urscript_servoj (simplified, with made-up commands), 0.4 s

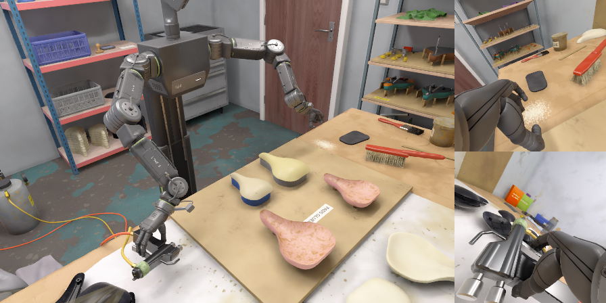R joints 75 47 -127 65 37 -71 144, 537 -544 97, 17 -37 -91, 5 -92 38, 67, tips 12 -2 104, 20 78 106, 5 78 106, -8 36 47, -18 35 43. L joints 77 58 -113 91 34 -70 152, 550 431 137, 39 -1 -92, -9 -100 -2, 31, tips 12 -9 91, 13 -69 92, 5 -36 62, -8 -34 56, -18 -33 50. Torso joints 892. Base. Camera 1195 -832 831, -62 60 -51, 72 69 -6
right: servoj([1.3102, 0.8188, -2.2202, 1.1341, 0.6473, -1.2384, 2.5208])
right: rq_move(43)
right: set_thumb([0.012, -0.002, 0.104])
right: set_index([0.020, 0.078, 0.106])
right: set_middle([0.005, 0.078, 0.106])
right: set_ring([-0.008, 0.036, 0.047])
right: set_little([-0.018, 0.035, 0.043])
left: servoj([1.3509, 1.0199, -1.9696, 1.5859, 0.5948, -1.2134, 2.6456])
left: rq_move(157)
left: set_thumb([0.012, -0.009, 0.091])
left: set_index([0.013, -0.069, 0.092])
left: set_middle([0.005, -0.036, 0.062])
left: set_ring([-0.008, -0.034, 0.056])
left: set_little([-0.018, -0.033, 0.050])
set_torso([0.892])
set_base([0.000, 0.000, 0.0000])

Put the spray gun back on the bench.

right: servoj([1.2492, 0.7963, -2.1777, 1.0774, 0.6262, -1.2208, 2.5225])
right: rq_move(91)
right: set_thumb([0.012, 0.014, 0.105])
right: set_index([0.019, 0.071, 0.106])
right: set_middle([0.005, 0.070, 0.105])
right: set_ring([-0.009, 0.036, 0.047])
left: servoj([1.3515, 1.0214, -1.9696, 1.5878, 0.5943, -1.2137, 2.6457])
left: rq_move(156)
left: set_thumb([0.012, -0.008, 0.091])
left: set_middle([0.005, -0.037, 0.063])
left: set_ring([-0.008, -0.034, 0.055])
set_base([0.000, 0.000, -0.0001])
